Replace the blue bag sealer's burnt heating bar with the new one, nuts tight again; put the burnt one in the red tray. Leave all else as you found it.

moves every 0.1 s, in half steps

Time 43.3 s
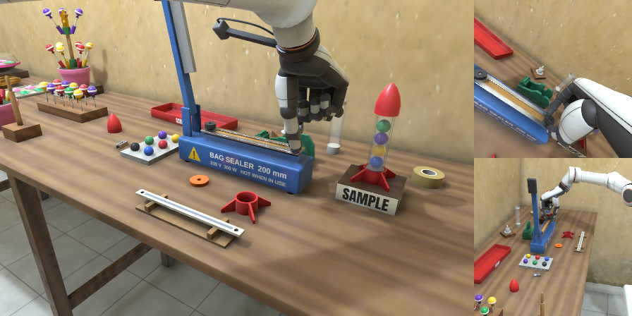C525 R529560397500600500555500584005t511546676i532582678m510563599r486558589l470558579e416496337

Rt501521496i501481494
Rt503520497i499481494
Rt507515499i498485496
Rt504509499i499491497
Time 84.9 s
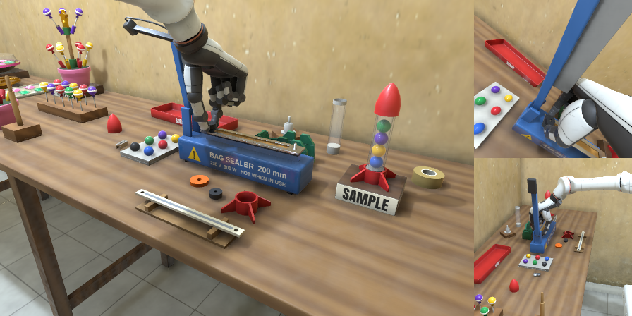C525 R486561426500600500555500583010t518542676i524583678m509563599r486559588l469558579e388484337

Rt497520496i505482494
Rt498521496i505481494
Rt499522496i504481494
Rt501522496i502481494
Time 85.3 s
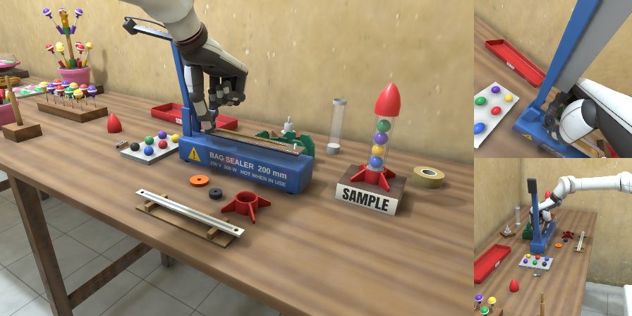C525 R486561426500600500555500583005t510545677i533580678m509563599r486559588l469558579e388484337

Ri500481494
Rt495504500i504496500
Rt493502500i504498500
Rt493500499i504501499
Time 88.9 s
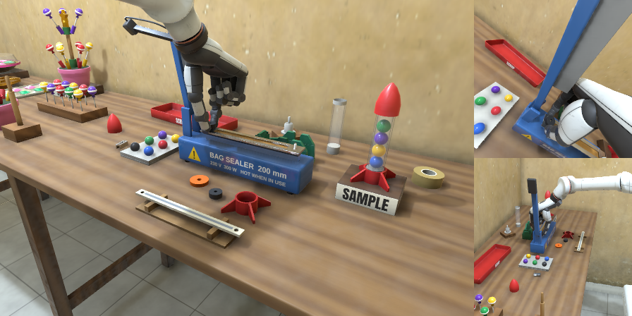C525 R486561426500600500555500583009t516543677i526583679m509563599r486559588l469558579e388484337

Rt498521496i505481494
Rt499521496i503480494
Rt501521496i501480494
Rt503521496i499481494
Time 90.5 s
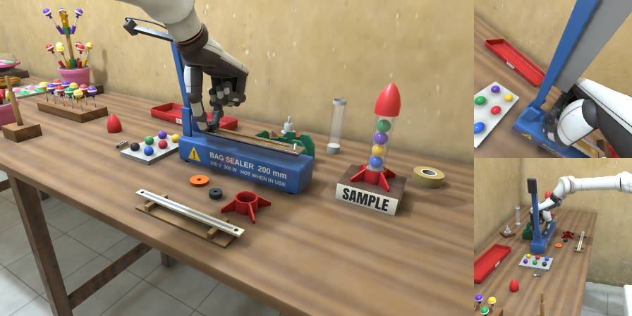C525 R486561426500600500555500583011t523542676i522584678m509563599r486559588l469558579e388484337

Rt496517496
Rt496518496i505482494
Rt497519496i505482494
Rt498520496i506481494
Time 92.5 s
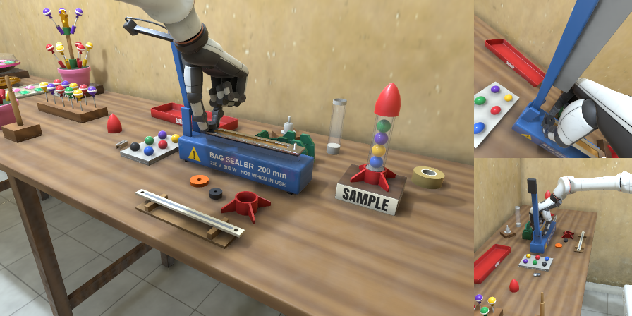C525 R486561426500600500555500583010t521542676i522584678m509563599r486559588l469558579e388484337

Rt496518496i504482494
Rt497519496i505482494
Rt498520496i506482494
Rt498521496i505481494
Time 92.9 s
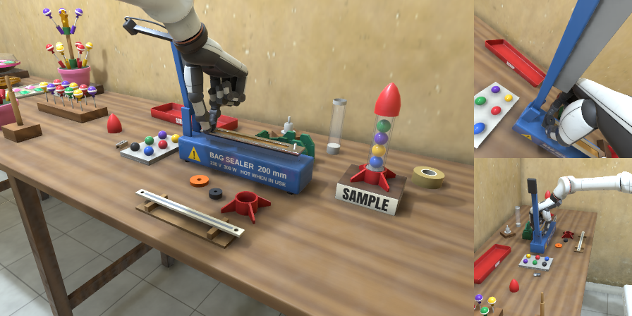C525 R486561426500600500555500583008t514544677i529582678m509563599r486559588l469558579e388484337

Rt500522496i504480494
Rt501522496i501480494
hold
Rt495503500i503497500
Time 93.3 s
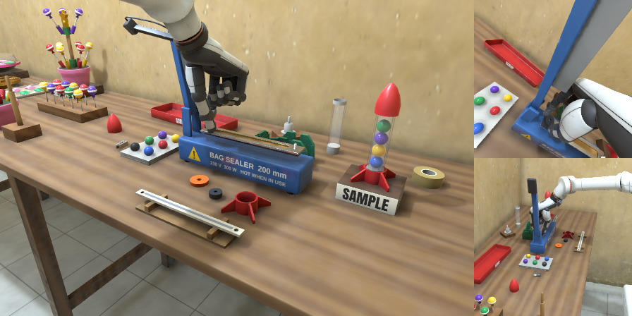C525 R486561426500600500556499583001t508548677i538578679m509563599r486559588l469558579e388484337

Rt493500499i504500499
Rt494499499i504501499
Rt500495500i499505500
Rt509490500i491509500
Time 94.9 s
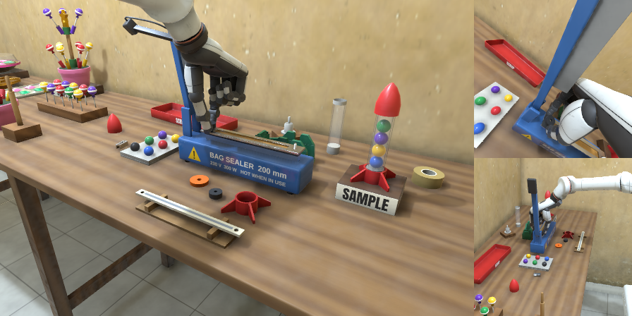C525 R486561426500600500555500583007t512544677i531581679m509563599r486559588l469558579e388484337

Rt501522496i502480494
hold
Rt495504500i504496500
Rt494502499i504499499
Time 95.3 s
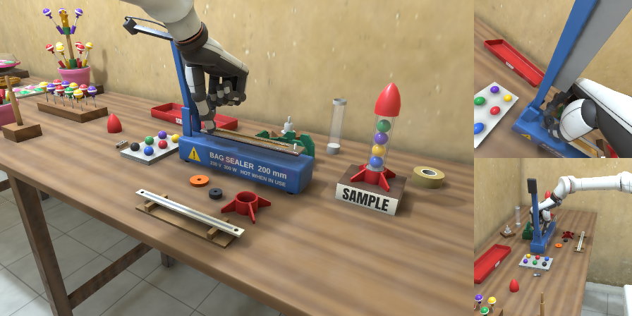C525 R486561426500600500555499583002t507548677i539578679m509563599r486559588l469558579e388484337

Rt493500499i505500499
Rt498497499i501504499
Rt505492500i494508500
Rt514489500i486510500
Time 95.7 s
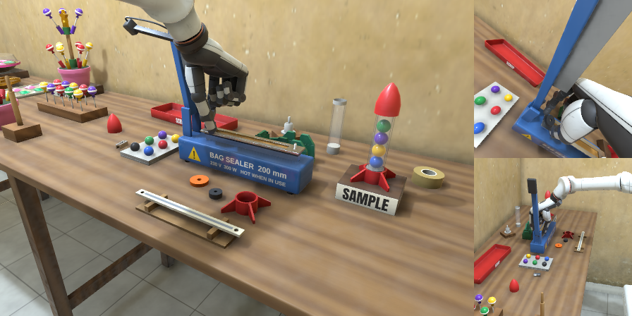C525 R486561426500600500555500583008t506544676i537583678m509563599r486559588l469558579e388484337

Rt518491500i482508500
Rt514497500i487502500
Rt508507499i495493499
Rt503516497i501484496
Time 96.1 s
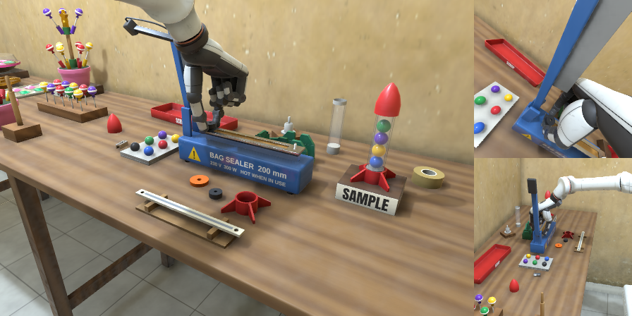C525 R486561426500600500555500583012t522541676i522585678m509563599r486559588l469558579e388484337

Rt502519496i503481495
Rt497517496
Ri503482495
Rt496518496i504482494
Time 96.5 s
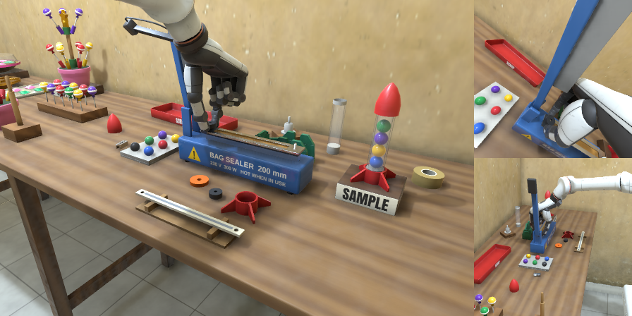C525 R486561426500600500555500583010t519542676i523584678m509563599r486559588l469558579e388484337

Rt497519496i505482494
Rt498520496i506481494
Rt499521496
Rt500522496i502481494
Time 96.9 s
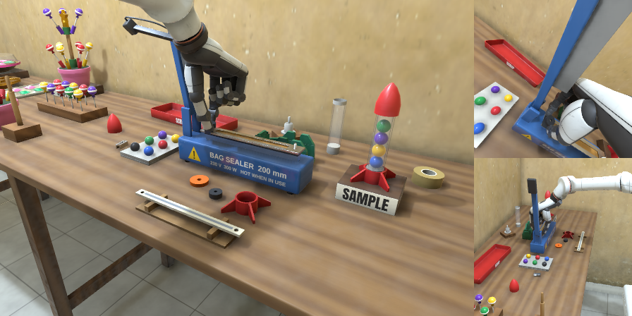C525 R486561426500600500555500583006t511545677i532580678m509563599r486559588l469558579e388484337

Rt502521497i500481494
Rt504521497i499481494
Rt494503500i504497500
Rt493500499i505500499
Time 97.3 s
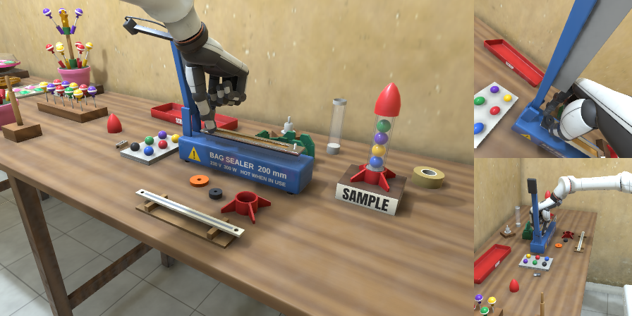C525 R486561426500600500555499583001t506549677i539578679m509563599r486559588l469558579e388484337

Rt494498499i502502499
Rt502493499i497506499
Rt511490500i489510500
Rt518490500i484509500
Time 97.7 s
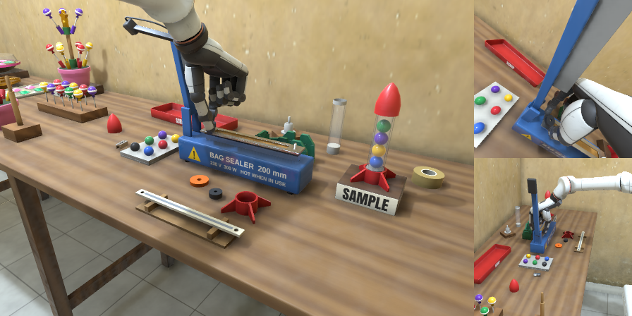C525 R486561426500600500555500583011t509541676i534585678m509563599r486559588l469558579e388484337

Rt516494500i485505500
Rt510503499i492497499
Rt504512498i498487498
Rt502519496i502482496
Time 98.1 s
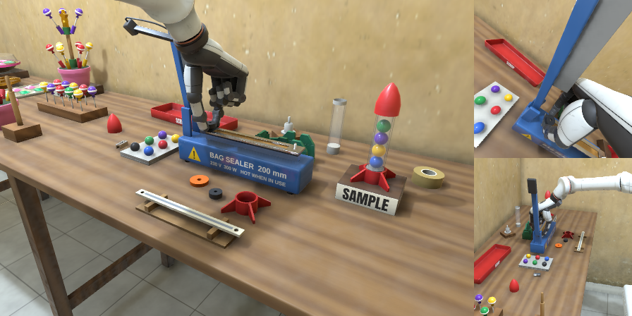C525 R486561426500600500555500583011t522541676i522585678m509563599r486559588l469558579e388484337

Rt498517496i503482495
Rt497517496i503482495
Ri504482494
Rt498518496i505482494
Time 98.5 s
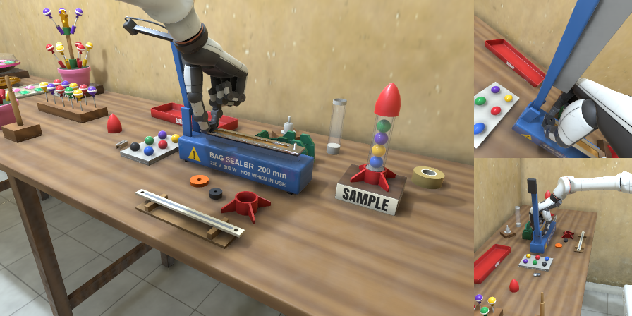C525 R486561426500600500555500583010t518542676i524583678m509563599r486559588l469558579e388484337

Rt498520496i506482494
Rt498521496i505481494
Rt499522496i503481494
Ri500481494
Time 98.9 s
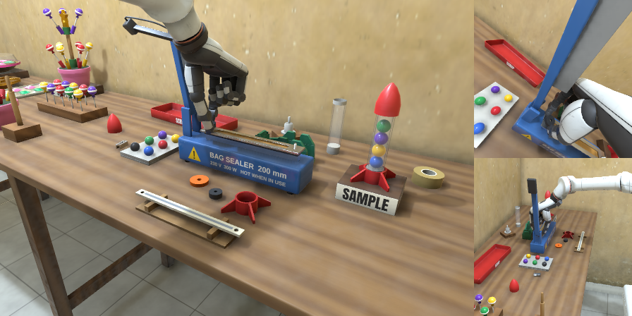C525 R486561426500600500555500583004t510546676i534580679m509563599r486559588l469558579e388484337

Rt503521497i498481494
Rt495504500i504496500
Rt493501500i505499500
Rt494499499i505501499
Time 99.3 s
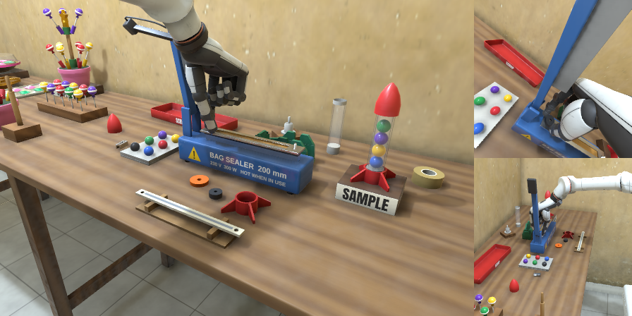C525 R486561426500600500555500583001t503548677i540577679m509563599r486559588l469558579e388484337

Rt499496499i500504499
Rt508491500i493509500
Rt516489500i485510500
Rt519492500i483508500
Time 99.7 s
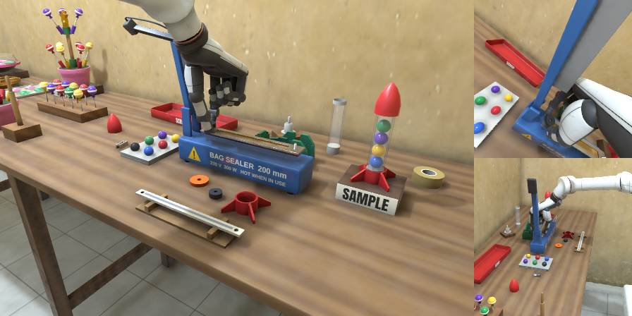C525 R486561426500600500555500583014t514539676i530587678m509563599r486559588l469558579e388484337

Rt513499500i489501500
Rt506509498i496491498
Rt502517497i501483496
Rt501518496i502481495
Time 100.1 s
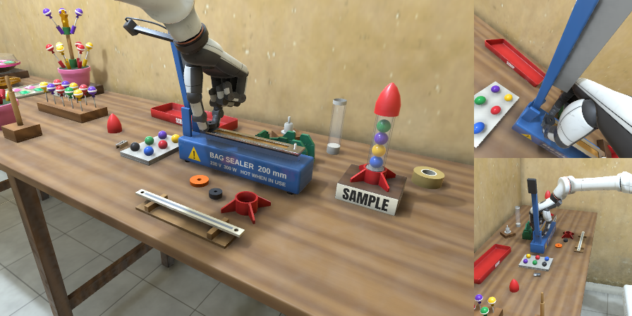C525 R486561426500600500555500583011t523542676i522584678m509563599r486559588l469558579e388484337

Rt497517496i503482495
Rt496517496
Rt495518496i505482494
Rt497519496i506482494
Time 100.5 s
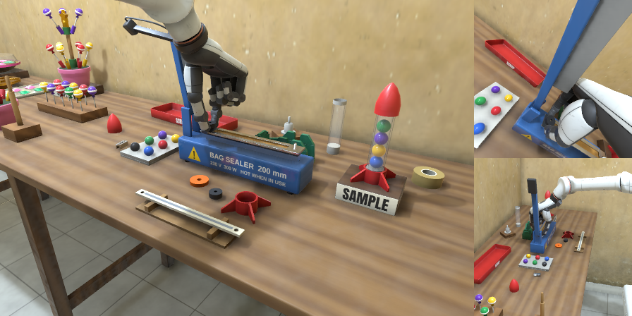C525 R486561426500600500555500583010t517542676i525583678m509563599r486559588l469558579e388484337

Rt498520496i506481494
Rt499521496i504481494
Rt500522496i501481494
Rt502521497i499481494
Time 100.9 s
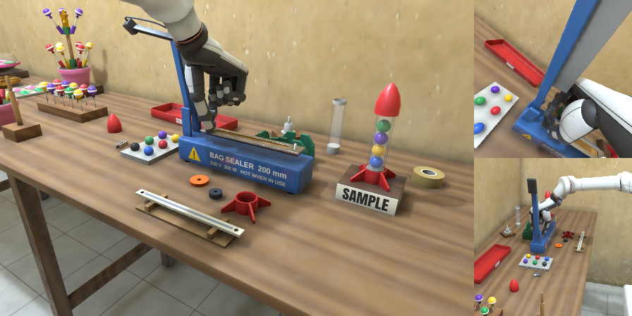C525 R486561426500600500555500583004t510546677i535580679m509563599r486559588l469558579e388484337

Rt503521497i497481494
Rt494502499i504498499
Rt493500499i505500499
Rt495497499i502502499
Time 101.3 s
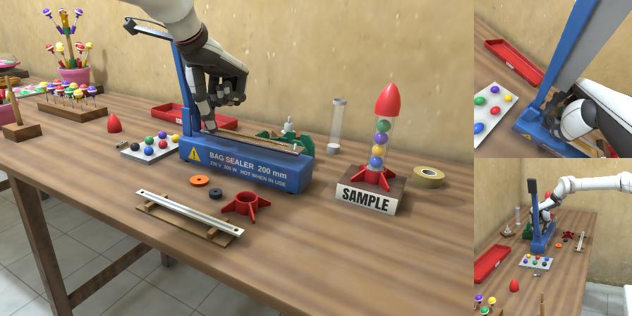C525 R486561426500600500555500583001t503548676i541578678m509563599r486559588l469558579e388484337

Rt503493500i496507500
Rt513489500i488510500
Rt519490500i483509500
Rt516495500i486504500
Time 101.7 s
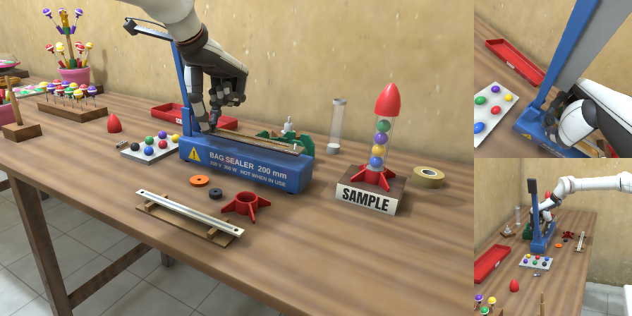C525 R486561426500600500555500583016t518538676i527588678m509563599r486559588l469558579e388484337

Rt509505499i493495499
Rt503515497i499486497
Rt501519496i502481496
Rt497517496i503482495
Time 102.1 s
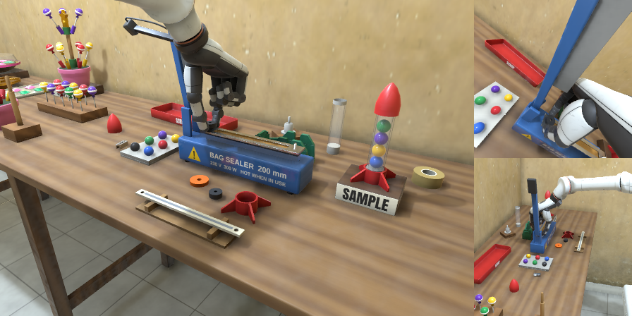C525 R486561426500600500555500583011t523542676i522584678m509563599r486559588l469558579e388484337

Rt496517496
Rt496518496i504482494
Rt497519496i505482494
Rt498520496i506482494
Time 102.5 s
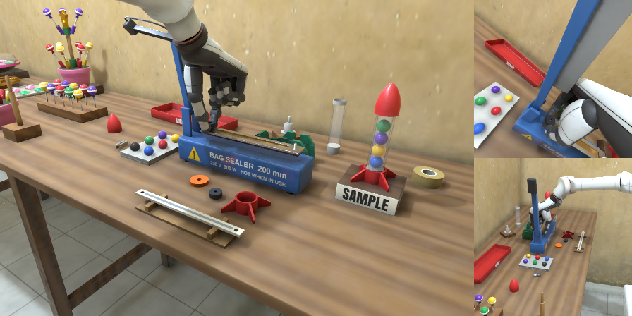C525 R486561426500600500555500583009t515543676i527583678m509563599r486559588l469558579e388484337

Rt498521496i505481494
Rt500521496i503481494
Rt502521496i500481494
Rt503521497i497481494
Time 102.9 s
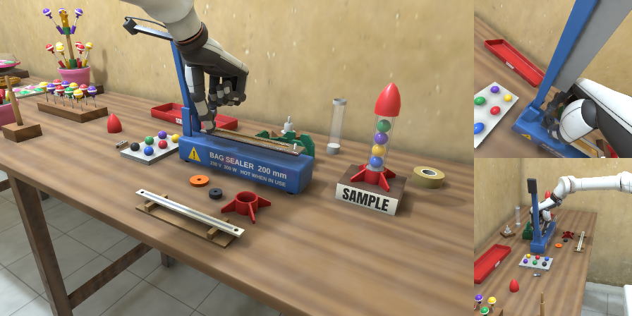C525 R486561426500600500555499583003t509547677i537579679m509563599r486559588l469558579e388484337

Rt494504500i503497500
Rt493501499i505499499
Rt494499499i504501499
Rt500494499i499505499
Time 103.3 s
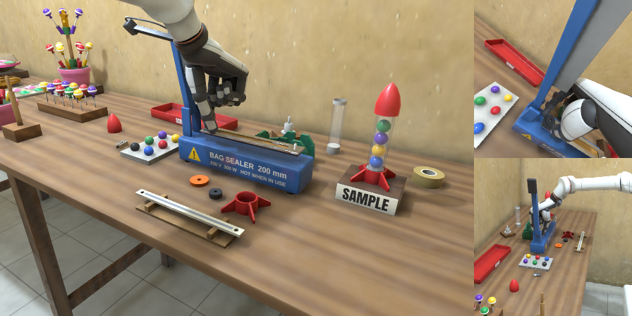C525 R486561426500600500555500583001t502548676i541578678m509563599r486559588l469558579e388484337

Rt509490500i491509500
Rt517489500i484510500
Rt518493501i484507501
Rt512501500i490499500
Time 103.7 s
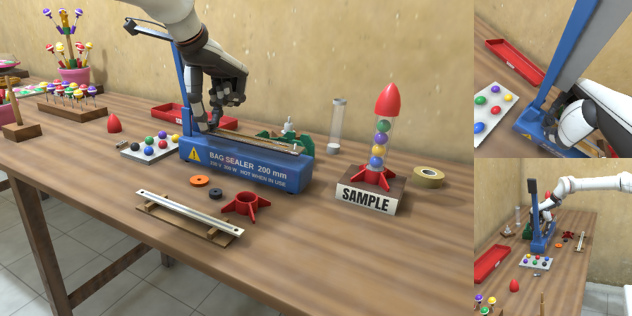C525 R486561426500600500555500583017t520537677i524589678m509563599r486559588l469558579e388484337

Rt505511498i497489498
Rt502518496i502482495
Rt497518496i503481495
hold
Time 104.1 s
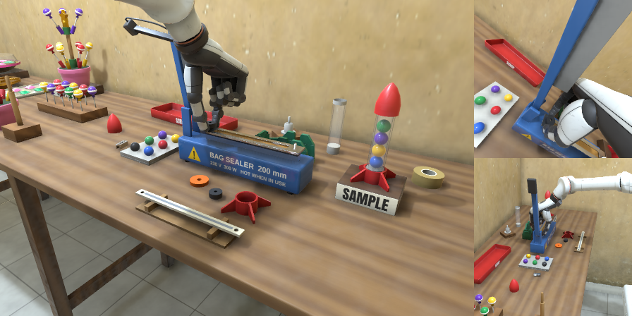C525 R486561426500600500555500583011t521542676i523584678m509563599r486559588l469558579e388484337

Rt497517496i504482495
Rt498518496i505482494
Rt498520496i506482494
Rt498521496i505481494
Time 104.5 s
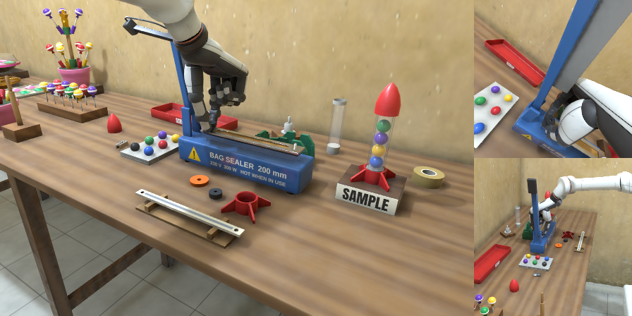C525 R486561426500600500555500583008t514543677i530582679m509563599r486559588l469558579e388484337

Rt499521496i503481494
Rt501521496i500481494
Rt503521497i498481494
Rt506516498i498485495
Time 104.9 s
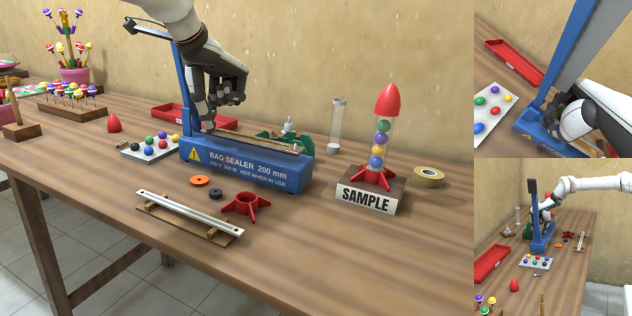C525 R486561426500600500555499583003t509547677i537579679m509563599r486559588l469558579e388484337

Rt502510499i500490497
Rt495503499i503497499
Rt492500499i504501499
Rt496497499i500504499
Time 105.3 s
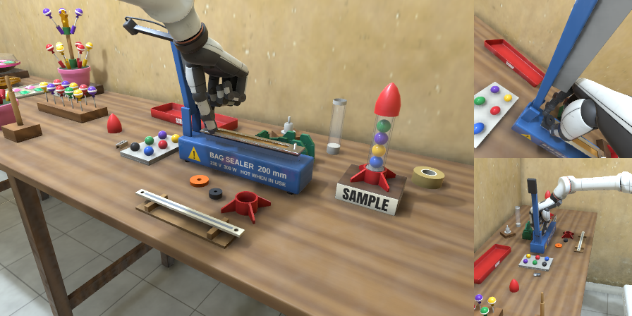C525 R486561426500600500555500583001t503548677i541578678m509563599r486559588l469558579e388484337

Rt505492500i494508500
Rt514489500i487510500
Rt517491500i485508500
Rt498502500i501500500
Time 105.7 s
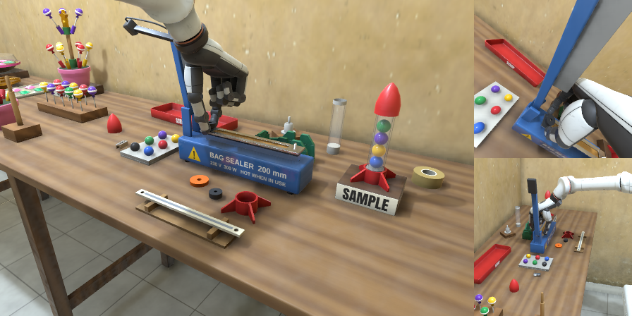C525 R486561426500600500555500583016t518538677i527588678m509563599r486559588l469558579e388484337

Rt503502500i497503500m500499505r500500503l500499502
Rt504502500i495505500m499499506l501498504
Rt509500499m499499505r499500503l501498504
Rt506505500i494502500r500499503l501499504
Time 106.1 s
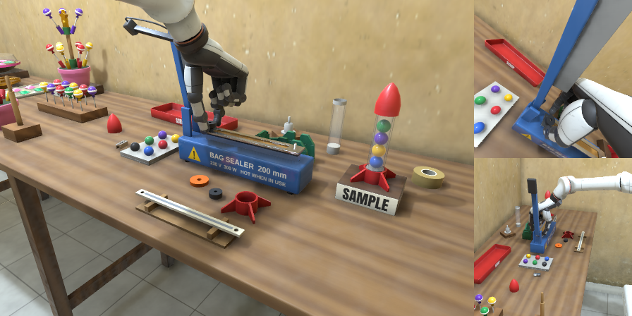C525 R486561426500600500555500583016t520540677i523593678m509562605r486558592l470556583e388484337

Rt502502500i498496500
Rt501501500
Ri500494500
Ri500494500
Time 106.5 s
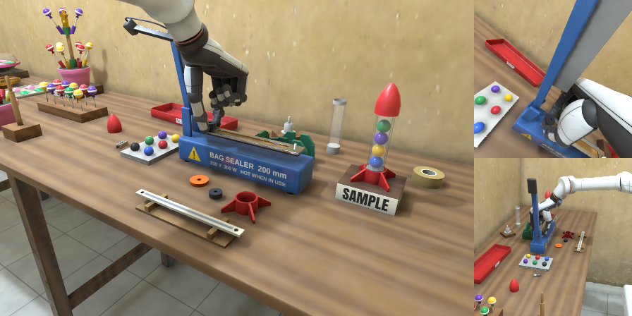C525 R486561426500600500555500583013t521540677i522588678m509562605r486557594l470556585e388484337

Ri500494500
Rt501502499i500498499
Rt501509498i501494498m500500499r500500499l500500498
Rt502514497i502489496m500500495r500500496l500500496
Rt502517496i502486495l501500496
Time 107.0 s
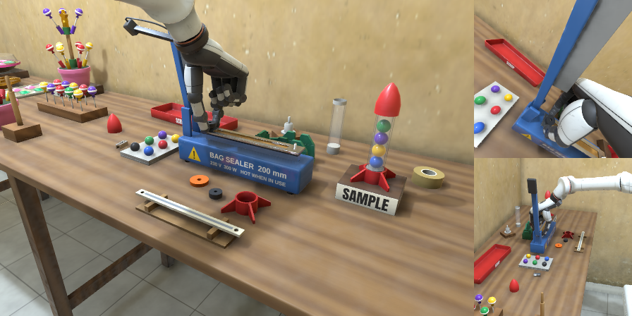C525 R486561426500600500555500583011t521542676i522585678m509562602r486557591l470556582e388484337

Rm500500495r499500496l501501496
Rt502516496i502486496m500500496r499500496l501501496
Rm500500496r500500496
Rm500500496r500501496l500501497
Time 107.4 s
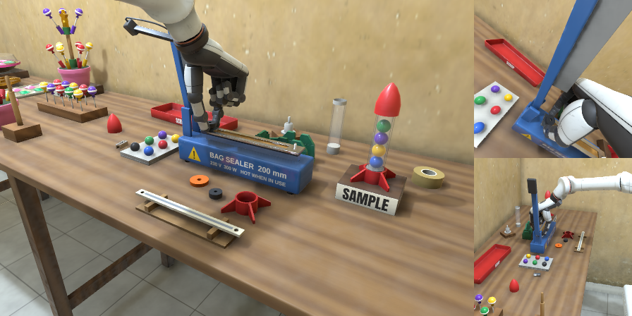C525 R486561426500600500555500583010t521542677i522584678m509563598r486557586l470557578e388484337

Rm500500496r500501496l500501497
Rm500500496r500501496l500501497
Rm500500496r500501496l500501497
Rm500500496l500501497
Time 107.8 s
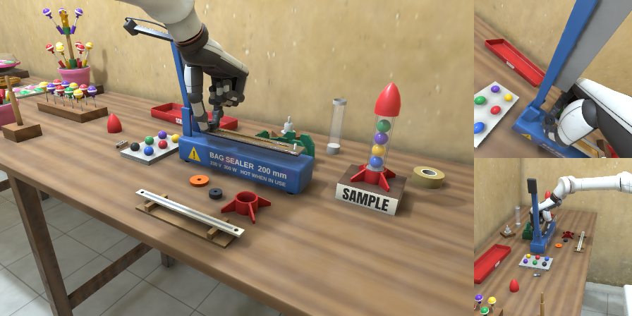C525 R486561426500600500555500583011t521542677i522584678m509563593r486558581l469558574e388484337

Rm500501496r499502498l500501498
hold
hold
Rt501512497i502488496m500500502r500499501l500500501
Rt500499500i500502500m500499504r500499503l500499502
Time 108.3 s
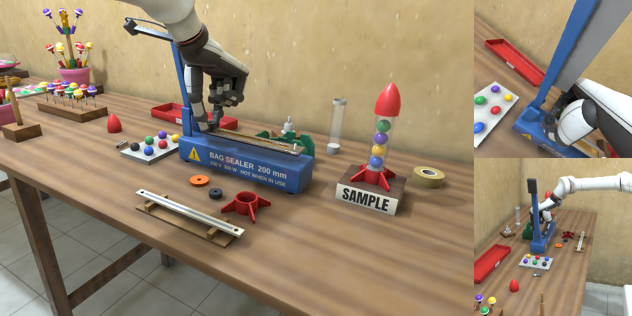C525 R486561426500600500555500583011t520542677i522584678m509564591r486559581l469559573e388484337

Rt500495500i500505500m500499505r500499504l501499503
Rr500499504l501499503
Rm500500503
Rm500500503r500500502l501500502
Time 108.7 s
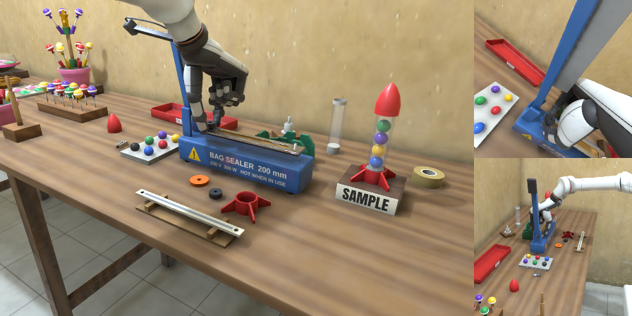C525 R486561426500600500555500583018t520537677i522589678m509563596r486558585l469558576e388484337

Rr500500502
Rt500505499i500495499m500500502r500500502l501500502
Rt501513498i501487497
Rt502519497i502481496m500500502r500500502
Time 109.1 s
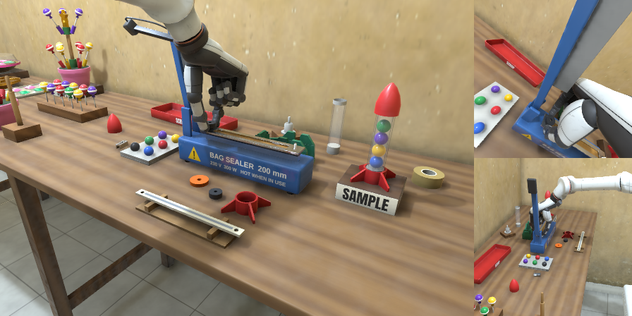C525 R486561426500600500555500583011t521541676i522585677m509563598r486558587l470558578e388484337

Rt498518496i503482495l500500501
hold
Rt497518495i504482494
Rt498519496i505482494
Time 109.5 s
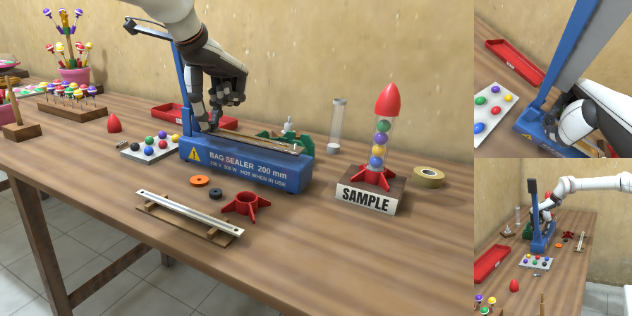C525 R486561426500600500555500583010t516542676i524584678m509563599r486558588l469558579e388484337

Rt498520496i505481494
Rt499521496i504481494m499500501
Rt501521496i503481494
Rt502521496i501481494
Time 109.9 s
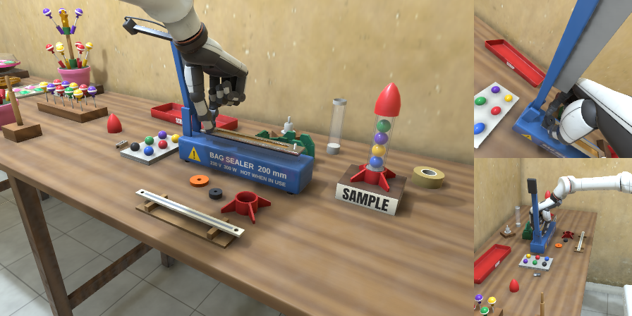C525 R486561426500600500555500583004t509546676i533580678m508563600r486558588l469558579e388484337

Rt504521497i500481494r500499501l501500501
Rt495504500i503497500
Rt494501500i505499500
Rt494499499i504501499
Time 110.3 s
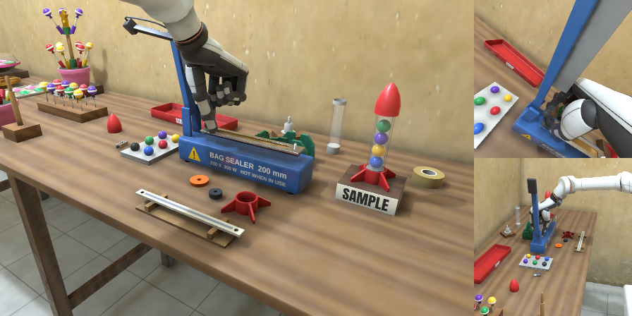C525 R486561426500600500555500583000t503549677i539578679m508563600r486557589l470558580e388484337

Rt498496500i501503500
Rt506492500i494508500
Rt514490500i487510500
Rt517491500i484508500
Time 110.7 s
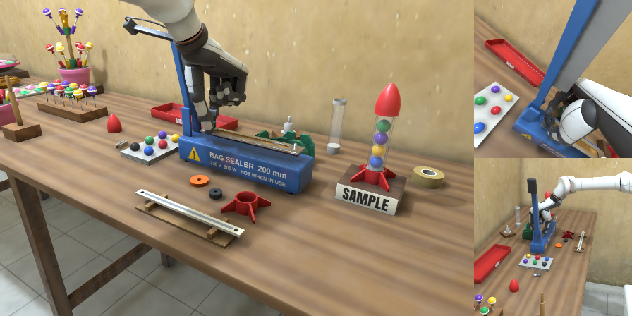C525 R486561426500600500555500583013t511541677i531587678m508563600r486557589l470558580e388484337

Rt512497500i488502500
Rt507507498i495492498
Rt503517497i500484496
Rt502519496i502482495
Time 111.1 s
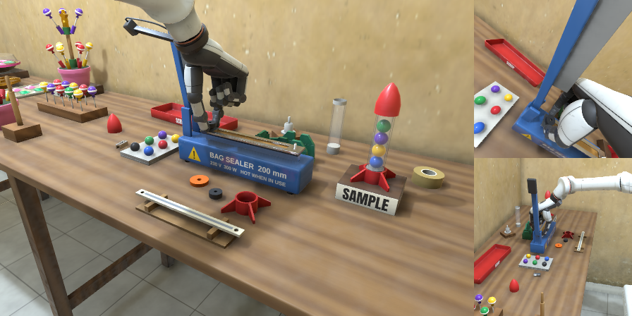C525 R486561426500600500555500583011t520542676i522585678m508563600r486557589l470558580e388484337

Rt498518496i503482495
Ri504482495
Rt498518496i505482494
Rt498519496i505481494
